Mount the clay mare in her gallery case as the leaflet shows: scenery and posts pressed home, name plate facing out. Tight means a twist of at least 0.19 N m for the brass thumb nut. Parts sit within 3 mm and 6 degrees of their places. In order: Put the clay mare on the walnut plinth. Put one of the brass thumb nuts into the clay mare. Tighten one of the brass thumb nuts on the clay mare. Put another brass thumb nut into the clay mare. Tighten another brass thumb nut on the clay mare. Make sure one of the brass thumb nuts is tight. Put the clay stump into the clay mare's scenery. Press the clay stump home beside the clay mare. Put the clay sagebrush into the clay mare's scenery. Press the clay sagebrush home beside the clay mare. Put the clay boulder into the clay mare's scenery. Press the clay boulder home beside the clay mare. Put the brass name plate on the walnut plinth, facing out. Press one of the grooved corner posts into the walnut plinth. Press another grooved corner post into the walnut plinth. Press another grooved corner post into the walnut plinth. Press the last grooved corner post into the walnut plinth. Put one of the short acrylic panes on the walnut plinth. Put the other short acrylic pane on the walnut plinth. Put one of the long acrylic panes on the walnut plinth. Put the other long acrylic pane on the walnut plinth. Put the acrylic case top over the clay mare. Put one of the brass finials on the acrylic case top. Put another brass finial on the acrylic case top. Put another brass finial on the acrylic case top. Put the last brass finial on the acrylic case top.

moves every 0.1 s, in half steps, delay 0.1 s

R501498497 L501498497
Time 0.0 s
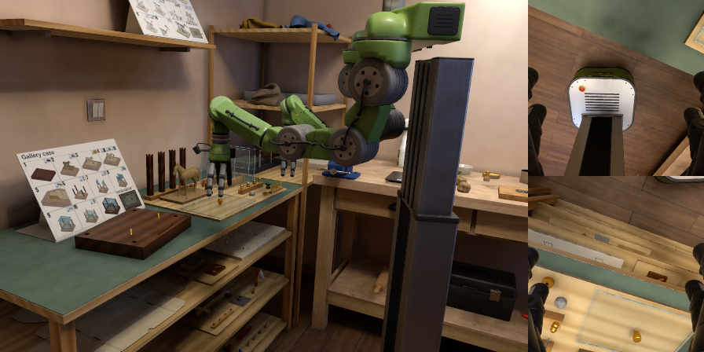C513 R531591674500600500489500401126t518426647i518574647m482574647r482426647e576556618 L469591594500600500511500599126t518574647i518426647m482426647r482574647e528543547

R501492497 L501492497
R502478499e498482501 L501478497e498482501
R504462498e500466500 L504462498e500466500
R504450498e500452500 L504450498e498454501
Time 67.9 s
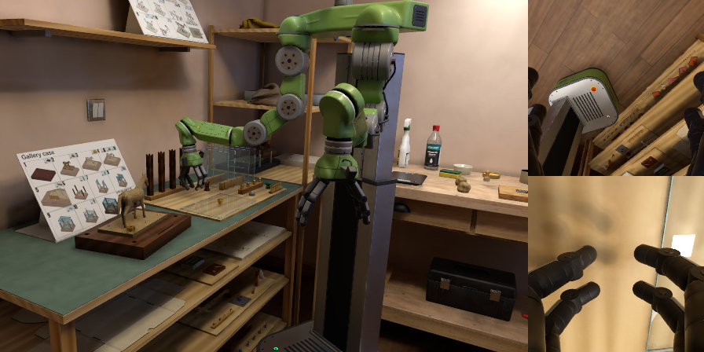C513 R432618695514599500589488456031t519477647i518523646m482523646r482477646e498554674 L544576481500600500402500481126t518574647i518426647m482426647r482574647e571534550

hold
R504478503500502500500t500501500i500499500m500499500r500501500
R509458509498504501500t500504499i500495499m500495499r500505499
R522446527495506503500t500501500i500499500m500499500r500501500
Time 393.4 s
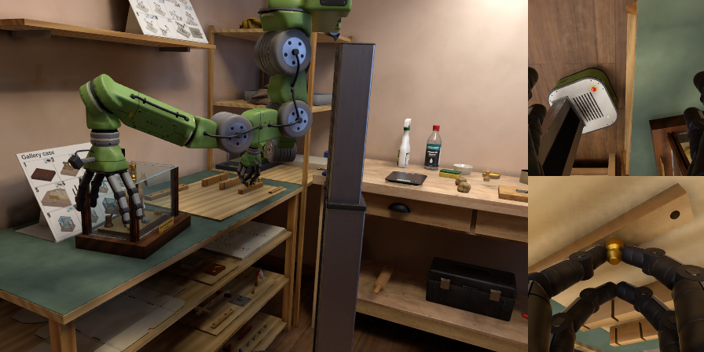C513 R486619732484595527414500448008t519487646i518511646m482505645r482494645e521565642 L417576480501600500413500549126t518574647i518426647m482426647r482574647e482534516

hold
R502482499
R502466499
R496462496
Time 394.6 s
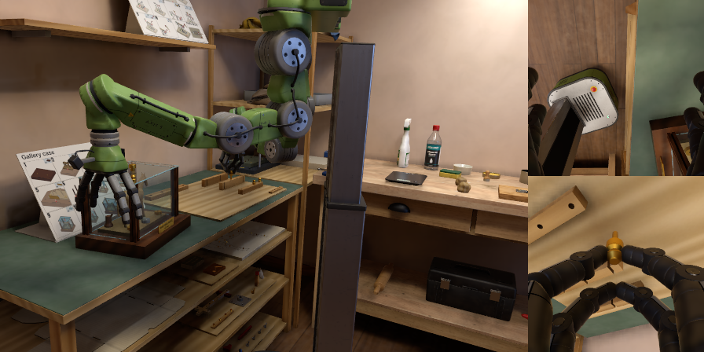C513 R466601712483595526416501445008t519487646i518511646m482505645r482494645e520564637 L417576480501600500413500549126t518574647i518426647m482426647r482574647e482534516

R429456424498476501500
R430458423498474501500
R430456423498472501500
R434456421498470501500
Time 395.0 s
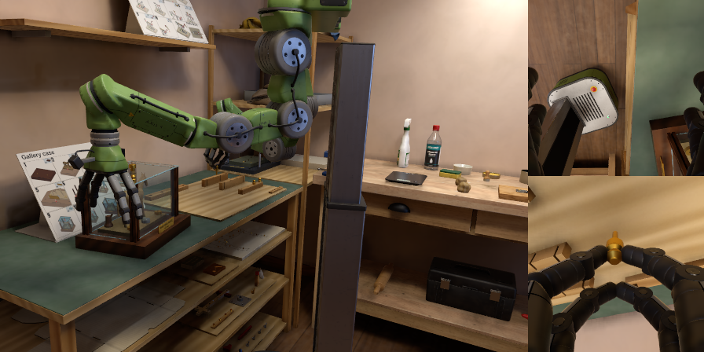C513 R451592696479595523427501432008t519487646i518511646m482505645r482494645e519563636 L417576480501600500413500549126t518574647i518426647m482426647r482574647e482534516

R433456419498468501500
R437458418497466499500
R438456417497466499500
R440456416498466501500
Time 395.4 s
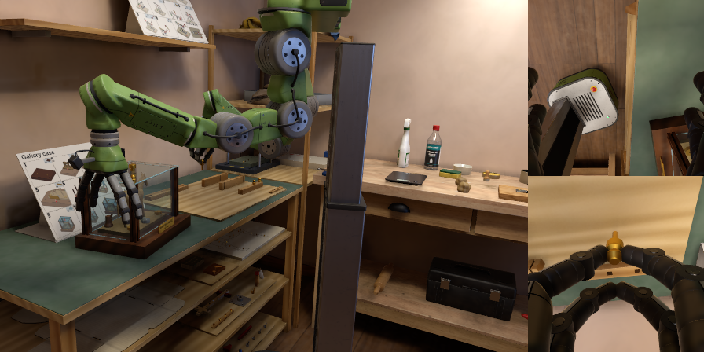C513 R437583678476595518444501417008t519487646i518511646m482505645r482494645e514560637 L417576480501600500413500549126t518574647i518426647m482426647r482574647e482534516

R439458414498466501500
R443458412498464501500
R445458411498464501500
R445460411498466501500
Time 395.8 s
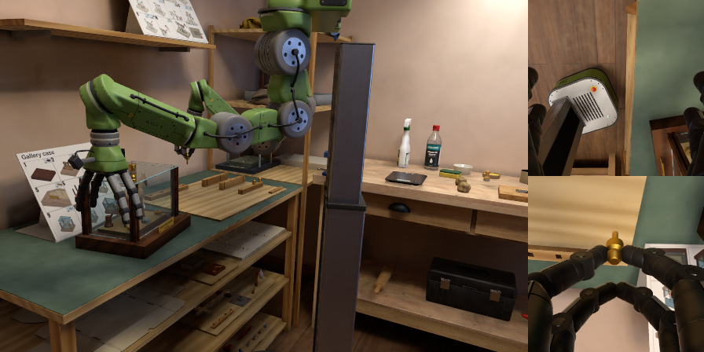C513 R425575660472595511466501406008t519487646i518511646m482505645r482494645e507556636 L417576480501600500413500549126t518574647i518426647m482426647r482574647e482534516

R446462411497466499500
R446464409498466501500
R447466408498466501500
R446468406498468501500
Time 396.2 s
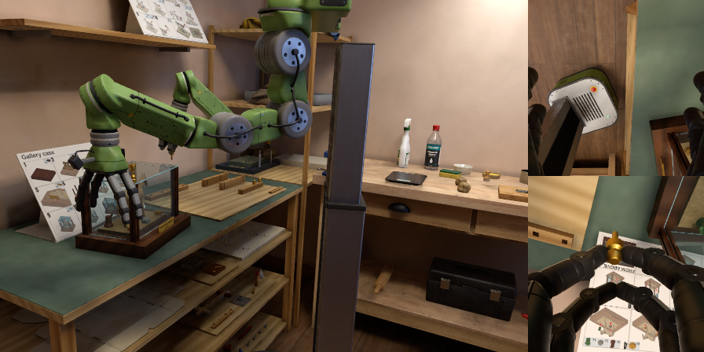C513 R413567640471596504489501401008t519487646i518511646m482505645r482494645e497551634 L417576480501600500413500549126t518574647i518426647m482426647r482574647e482534516

R448468405498468501500
R448472405499468503500
R449476407499470503500
R448480405499472503500
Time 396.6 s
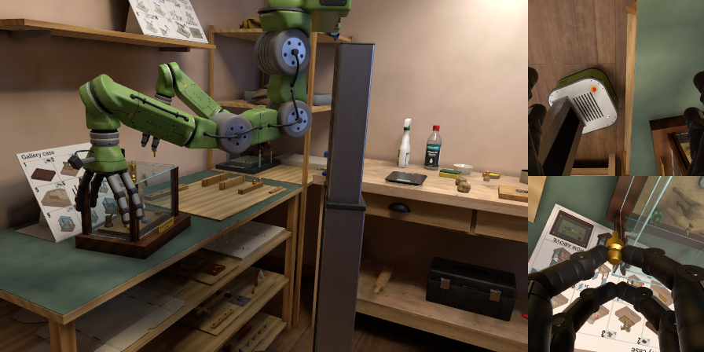C513 R402562620471596497512501401008t519487646i518511646m482505645r482494645e486545628 L417576480501600500413500549126t518574647i518426647m482426647r482574647e482534516

R447482403499472503500
R447488403496472502500
R447492403496474502500
R447496403499476503500
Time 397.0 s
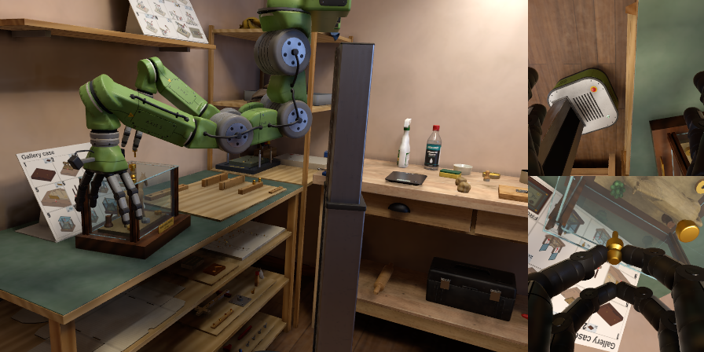C513 R391559599472596491532500405008t519487646i518511646m482505645r482494645e475540620 L417576480500600500413500549126t518574647i518426647m482426647r482574647e482534516

R447498403499478503500
R447502403497480504500
R448506405497482504500
R449510407499488503500
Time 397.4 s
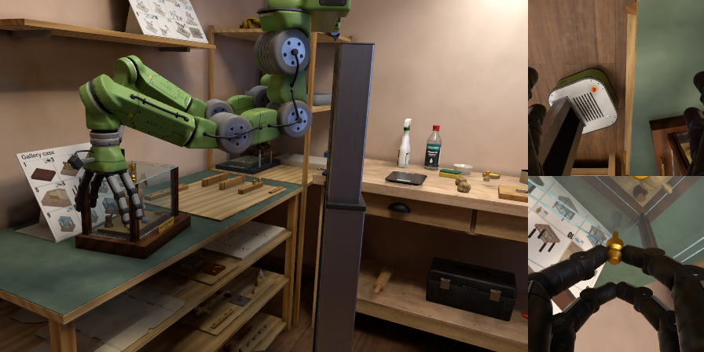C513 R380559577474596487546500411008t519487646i518511646m482505645r482494645e465532611 L417576480500600500413500549126t518574647i518426647m482426647r482574647e483534516

R452512412499494503500
R459512427497498504500
R470510444
R479508463
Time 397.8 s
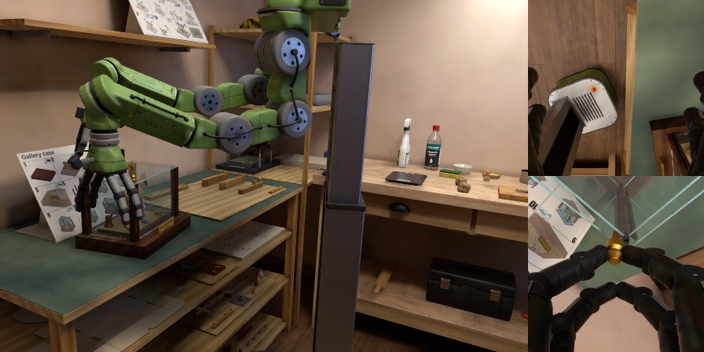C513 R370563558474596486550500413008t519487646i518511646m482505645r482494645e456518599 L417576480501600500413500549126t518574647i518426647m482426647r482574647e483534516

R487504479
R495502494
hold
hold
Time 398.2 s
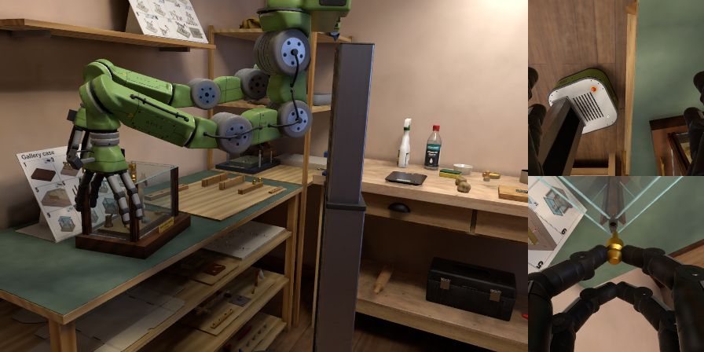C513 R368564555473595485550500413008t519487646i518511646m482505645r482494645e454515597 L417576480501600500413500549126t518574647i518426647m482426647r482574647e483534516

hold
hold
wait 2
R506496504
hold
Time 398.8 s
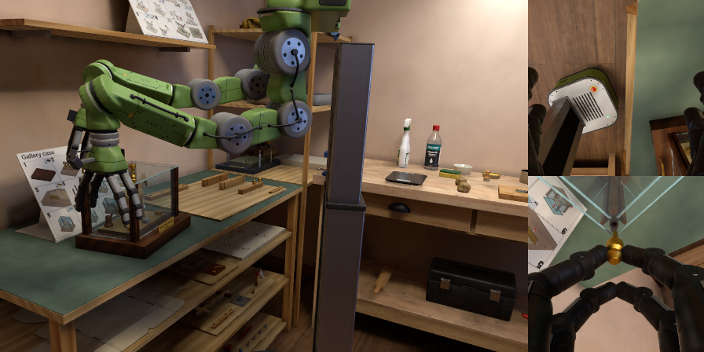C513 R368563555473595485550500413008t519487646i518511646m482505645r482494645e455516598 L417576480501600500413500549126t518574647i518426647m482426647r482574647e483534516

hold
hold
R504502504
R504506504501500502500
R504508504502500504500
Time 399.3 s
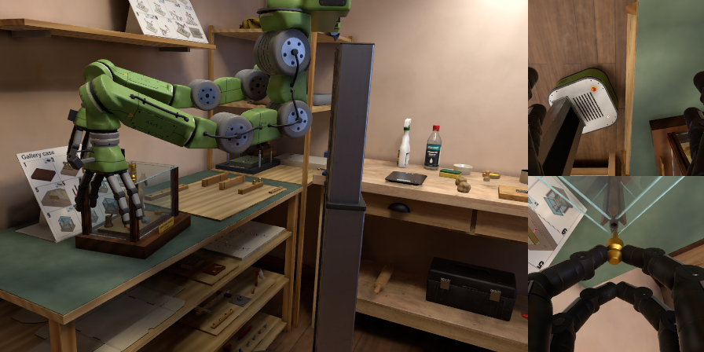C513 R369564555473595485550500413008t519487646i518511646m482505645r482494645e455517598 L417576480501600500413500549126t518574647i518426647m482426647r482574647e483534516

R504508504502500504500
R504510504
R504510503
R504508503
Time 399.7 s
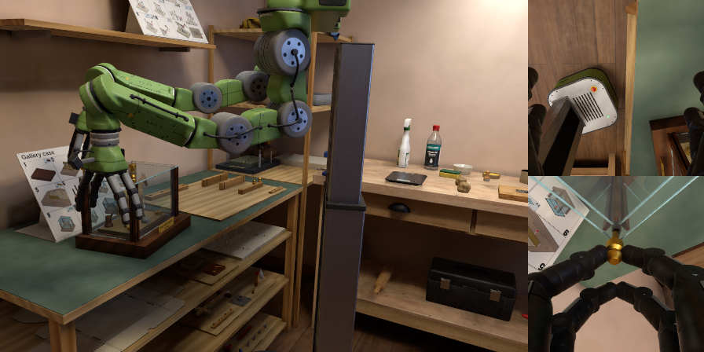C513 R369566556471595486550502413008t519487646i518511646m482505645r482494645e456518598 L417576480501600500413500549126t518574647i518426647m482426647r482574647e483534516

R504508503
R504508503
R505508502
R505508502
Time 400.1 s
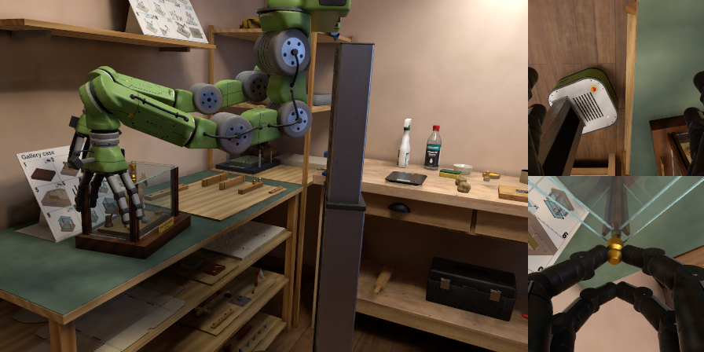C513 R369568556471595486550502413008t519487646i518511646m482505645r482494645e456519598 L417576480501600500413500549126t518574647i518426647m482426647r482574647e483534516

R504508503
R503508501
R503506501t500508497i500489496m500489495r500511495
R504504503t500502499i500497499m500497499r500503499
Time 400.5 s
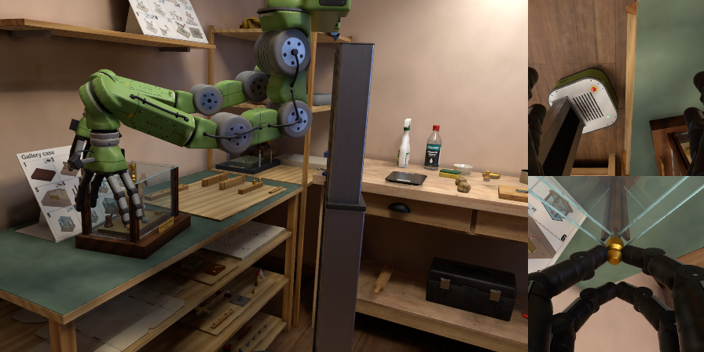C513 R369570556471595486550502413008t519487646i518511646m482505645r482494645e456520598 L417576480501600500413500549126t518574647i518426647m482426647r482574647e483534516

Rt500499500i500501500m500501500r500499500
Rt500499500i500501500m500501500r500499500
Rt500498500i500502500m500502500r500498500
Rt500497500i500502500m500502500r500498500
Rt500496500i500504500m500503500r500497500
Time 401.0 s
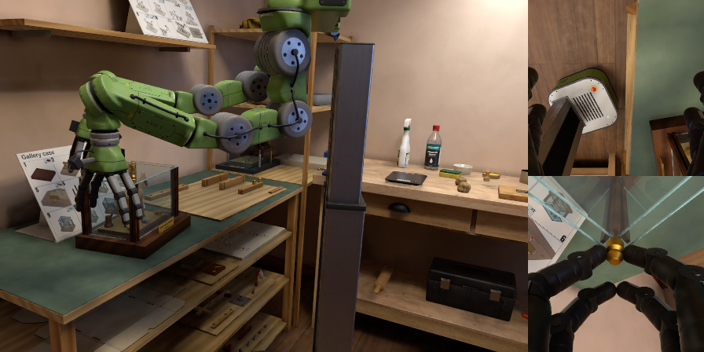C513 R369571556471595486550502413013t519485646i518514646m482508646r482492646e456520598 L417576480501600500413500549126t518574647i518426647m482426647r482574647e483534516

Rt500498500
Rt500501500i500502500m500504500r500496500
Rt500501500m500507500r500494500
Rr500494500
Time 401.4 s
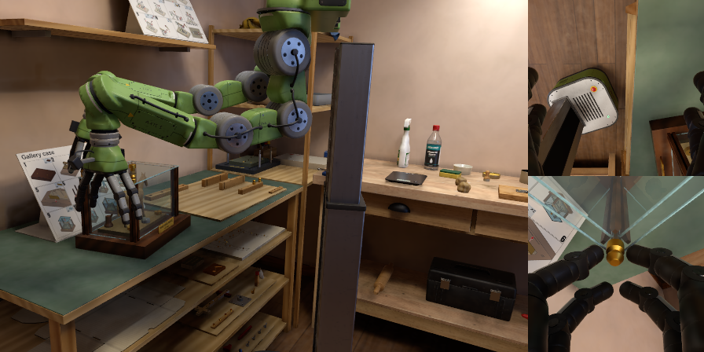C513 R369571556471595486550502413017t519483646i518517646m482512646r482488646e456520598 L417576480501600500413500549126t518574647i518426647m482426647r482574647e483534516

Rm500505501r500495501
hold
hold
R504484503t499499500
R504470504t499497500i500503500m500503500r500497500
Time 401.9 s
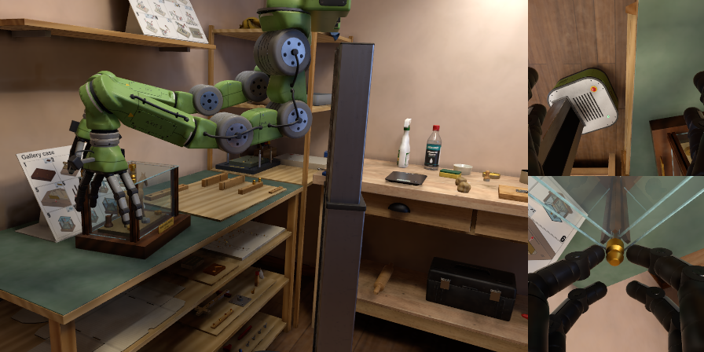C513 R369571556471595486550502413018t519483646i518517646m482517647r482483646e456520598 L417576480501600500413500549126t518574647i518426647m482426647r482574647e483534516

R513468521500502500500
R524476539500504500500t500498500m500502500
R538482566500508500500
R546482589500514500500
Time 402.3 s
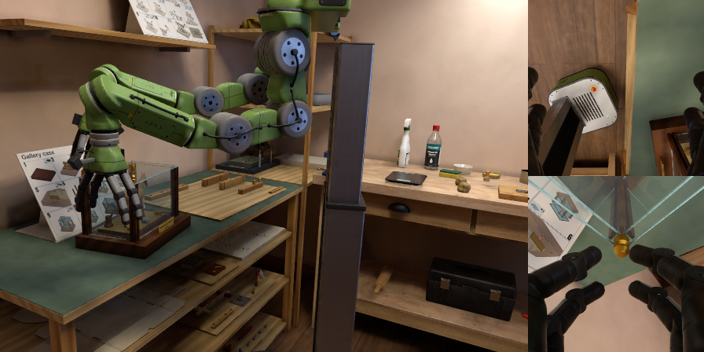C513 R371565561471595486548502412023t518481646i518519646m482519647r482481646e459526602 L417576480501600500413500549126t518574647i518426647m482426647r482574647e483534516

R551486602501516497500
R550490605501516497500
R550494605501518497500
R549496603502520495500
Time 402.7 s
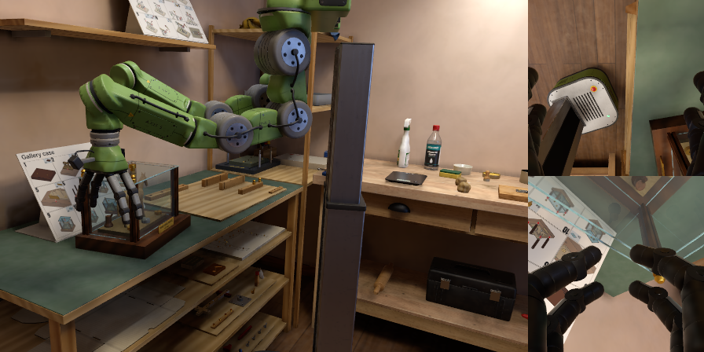C513 R380563579469595489539502408023t518480646i518520646m482519647r482480647e466534610 L417576480501600500413500549126t518574647i518426647m482426647r482574647e483534516

R547498604502520495500
R547502604503520496500
R546508606503522496500
R546510606500522496500
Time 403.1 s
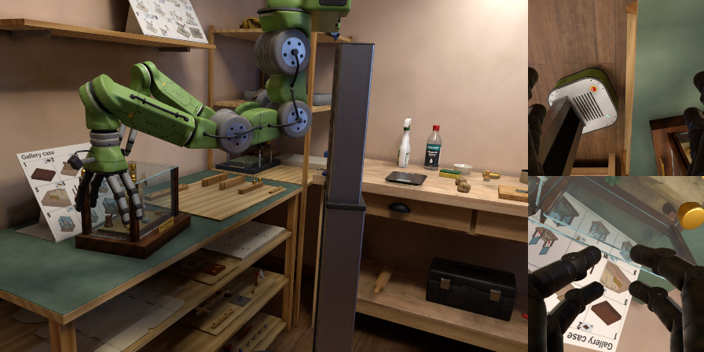C513 R390563603470595494524502403023t518480646i518520646m482519647r482480647e475543621 L417576480501600500413500549126t518574647i518426647m482426647r482574647e482534516

R546512606500522496500
R546516606502524495500
R546520605503524496500
R547520604501524497500
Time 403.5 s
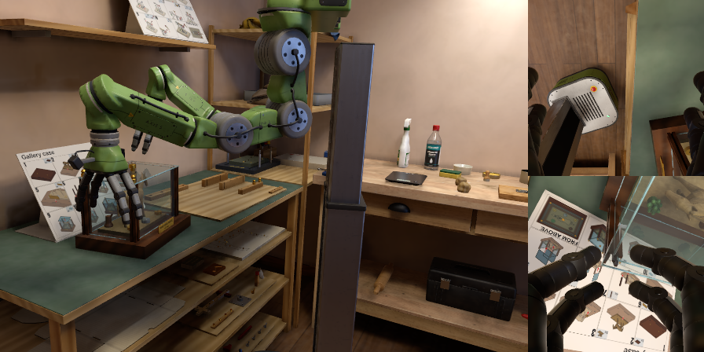C513 R398565622471596498510501401023t518480646i518520646m482519647r482480647e481546628 L417576480501600500413500549126t518574647i518426647m482426647r482574647e482534516

R549522603501526497500
R551524602500526496500
R554526600500526496500
R555528598501526497500
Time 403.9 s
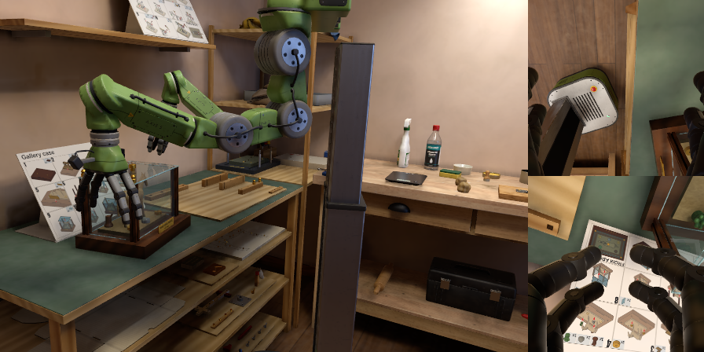C513 R407570643473596503493501400023t518480646i518520646m482519647r482480647e489550635 L417576480501600500413500549126t518574647i518426647m482426647r482574647e482534516

R556528595501526497500
R558530594501528497500
R562530592501528497500
R563532591501526497500
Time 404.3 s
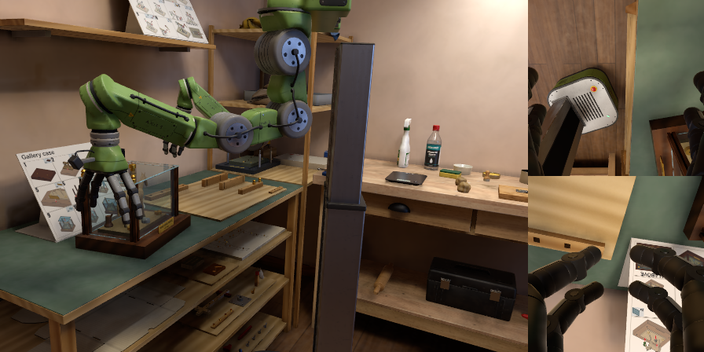C513 R419577665476597508472501404023t518480646i518520646m482519647r482480647e499555640 L417576480501600500413500549126t518574647i518426647m482426647r482574647e482534516

R564530589501526497500
R567530585499526498500
R571532583499526498500
R570532581499526498500
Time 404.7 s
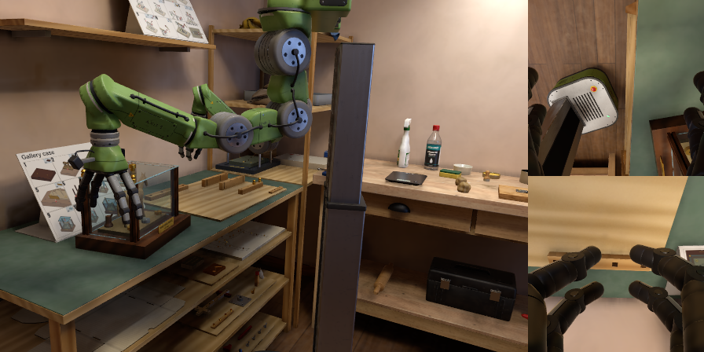C513 R431582682478597511457500410023t518480646i518520646m482519647r482480647e505557642 L417576480501600500413500549126t518574647i518426647m482426647r482574647e482534516

R571534579501526497500
R573534580501526497500
R576532576499524498500
R576532576499524498500
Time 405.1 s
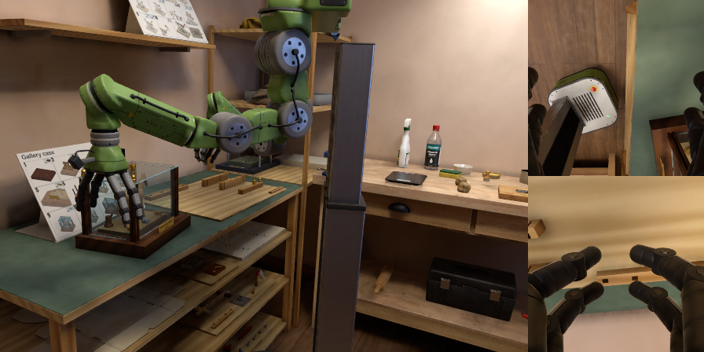C513 R447590701482597514439500421023t518480646i518520646m482519647r482480647e511560645 L417576480500600500413500549126t518574647i518426647m482426647r482574647e482534516

R578534575501524497500
R580534574502524499500
R579534573500522500500
R579534573499520498500
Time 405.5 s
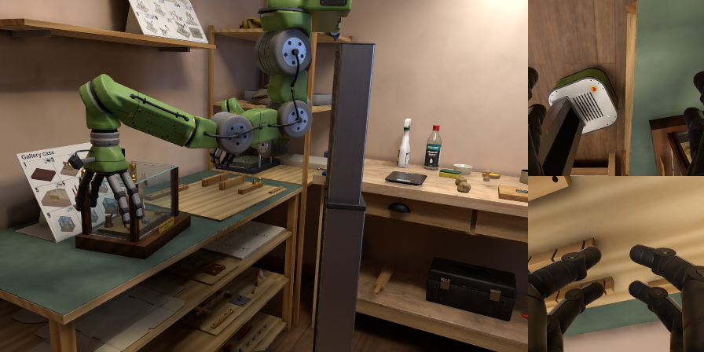C513 R463597717485598516427500432023t518480646i518520646m482519647r482480647e514561648 L417576480501600500413500549126t518574647i518426647m482426647r482574647e482534516

R580534572499518498500
R581534569502518499500
R578534566502518499500
R574534564502516499500
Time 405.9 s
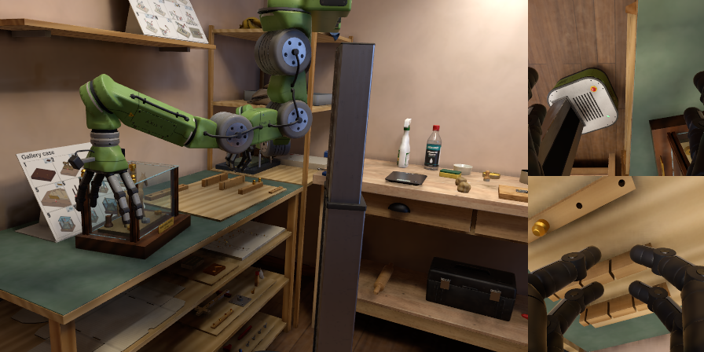C513 R477604731487598516419499441023t518480646i518520646m482519647r482480647e515561652 L417576480501600500413500549126t518574647i518426647m482426647r482574647e482534516

R564530553501510497500
R551524539
R533516526502502499500
R521512514
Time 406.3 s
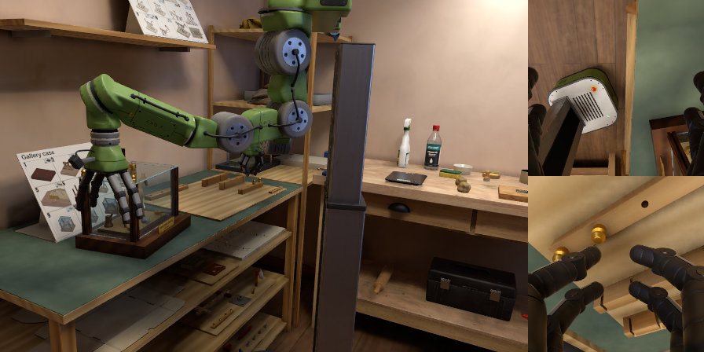C513 R490611742489598517415500448023t518480646i518520646m482519647r482480647e517561658 L418576480500600500413500549126t518574647i518426647m482426647r482574647e482534516

R509506504
R503500501
hold
hold
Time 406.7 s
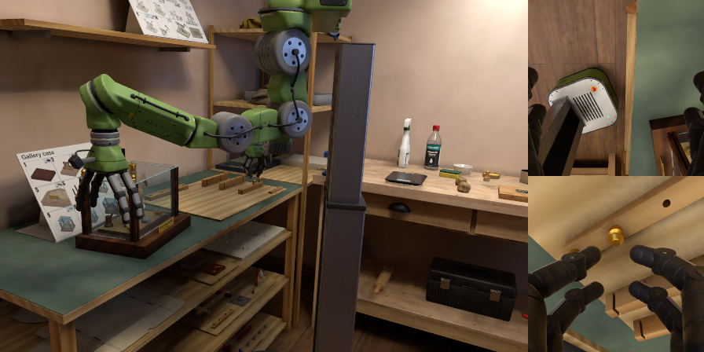C513 R493613744489598518414500448023t518480646i518520646m482519647r482480647e518561659 L417576480501600500413500549126t518574647i518426647m482426647r482574647e482534516

hold
hold
R499500498
R498500496
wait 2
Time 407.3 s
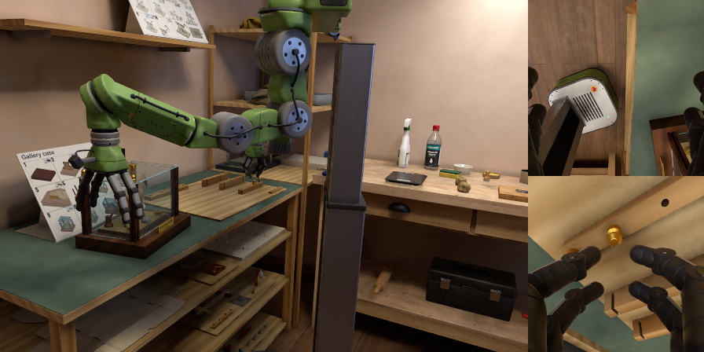C513 R492613744489598518414500448023t518480646i518520646m482519647r482480647e518561659 L417576480501600500413500549126t518574647i518426647m482426647r482574647e482534516

hold
R504512500
R506526499498500501500
R505530497
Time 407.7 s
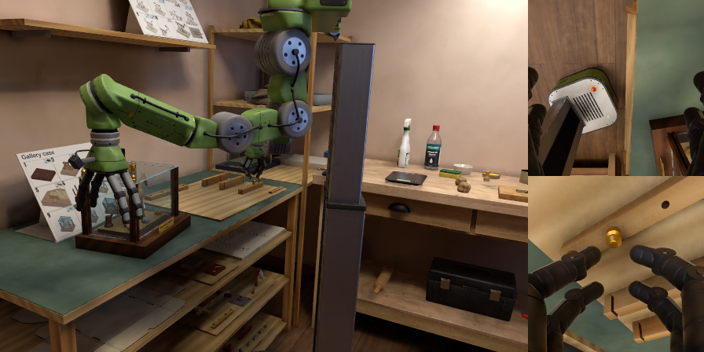C513 R493614744489598518414500448023t518480646i518520646m482519647r482480647e518561659 L417576480501600500413500549126t518574647i518426647m482426647r482574647e482534516

R502524499
R502516499
hold
hold
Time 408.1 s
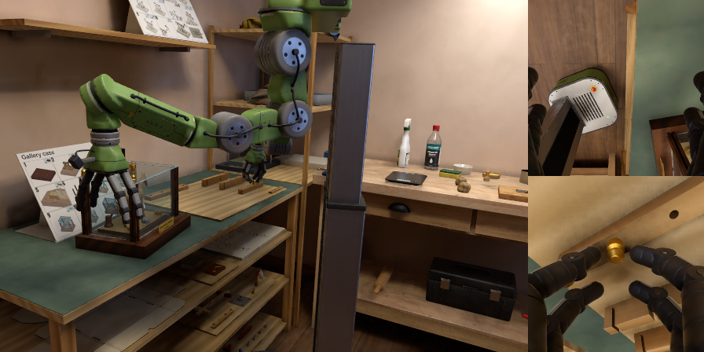C513 R493619744489598517414500448023t518480646i518520646m482519647r482480647e518561659 L417576480501600500413500549126t518574647i518426647m482426647r482574647e482534516

Rt500502500i500498500m500497500r500503500
Rt500504500i500496500m500495500r500505500
Rt500504500m500495500
Rt500504500i500496500m500495500r500505500
Rt500504500i500496500m500495500r500505500
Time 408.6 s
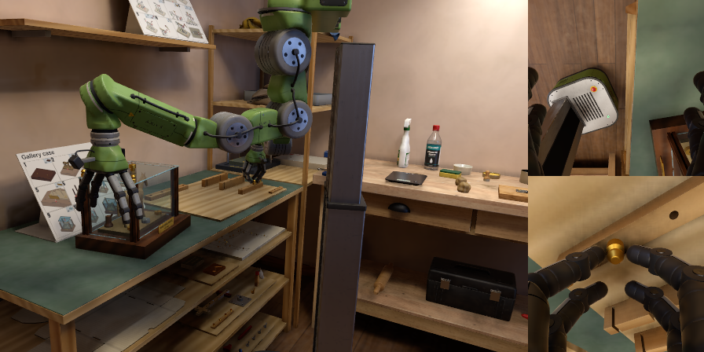C513 R493619744489598517414500448016t518484646i518516646m482515647r482485647e518561658 L417576480501600500413500549126t518574647i518426647m482426647r482574647e482534516

Rt500504500i500496500m500495500r500505500
Rt500504500i500496500m500495500r500505500
Rt500499500i500501500m500494500r500505500
Rm500494500r500505500
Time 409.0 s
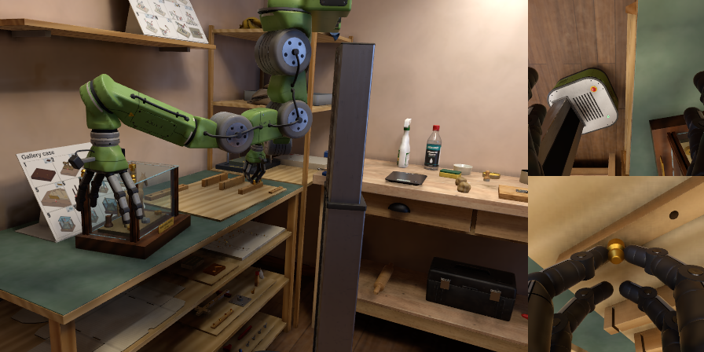C513 R493619744489598517414500448011t518487647i518514647m482510647r482490647e518561658 L417576480501600500413500549126t518574647i518426647m482426647r482574647e482534516

Rr500505500
Rt500506498i500493498m500495497r500505497
Rt500511496i500486495m500488493r500512493
Rt500514494i500481492m500483490r500517490
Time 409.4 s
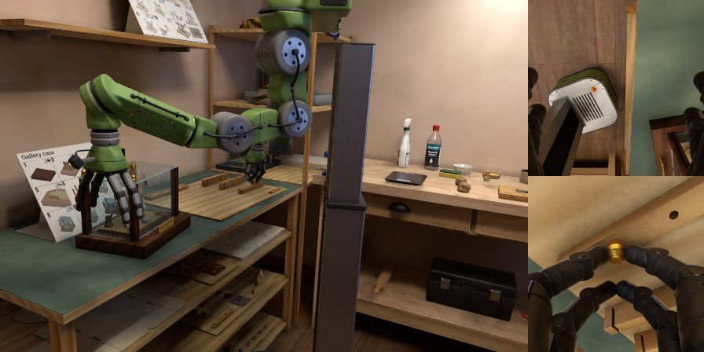C513 R493619744489598517414500448010t518488646i518514646m482506647r482493646e518561658 L417576480501600500413500549126t518574647i518426647m482426647r482574647e482534516

Rt500512495
Rr500515492
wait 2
R502480499
R501464497
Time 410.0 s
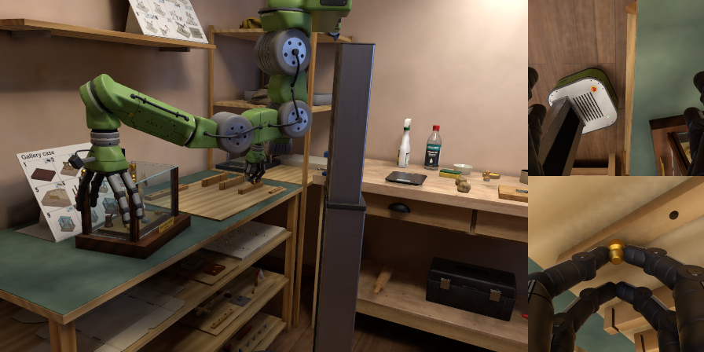C513 R493619744489598517414500448008t518489646i518513646m482505646r482494645e518561658 L417576480501600500413500549126t518574647i518426647m482426647r482574647e482534516

R496460491
R486468480
R469468460
R454466440
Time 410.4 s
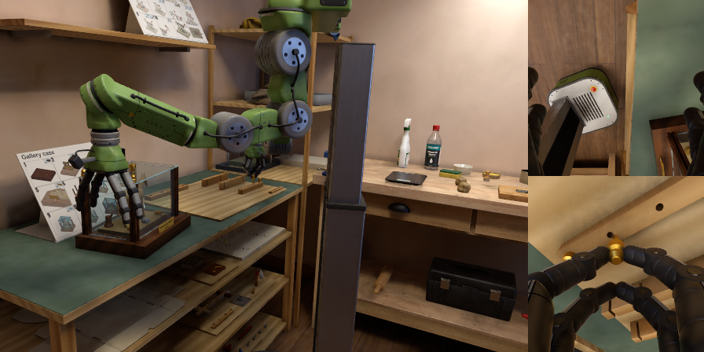C513 R491612742489598517414500448008t518489646i518513646m482505646r482494645e518561657 L418576480500600500413500549126t518574647i518426647m482426647r482574647e482534516

R442462424
R437458418
R434456417498496501500
R434458417498490501500
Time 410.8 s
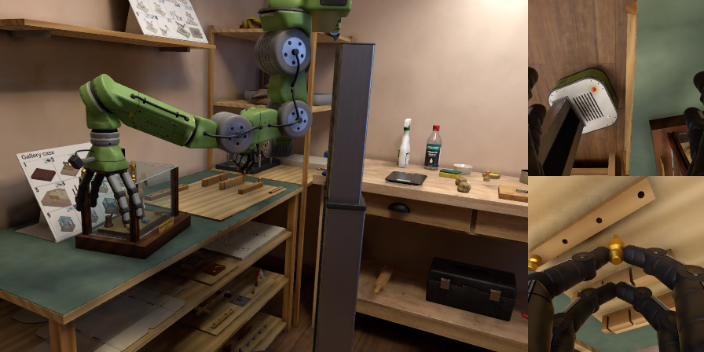C513 R479603725489598518415500448008t518489646i518513646m482505646r482494645e517562646 L417576480501600500413500549126t518574647i518426647m482426647r482574647e482534516

R433458415498482501500
R434458417498478501500
R434456417498474501500
R434456417498472501500
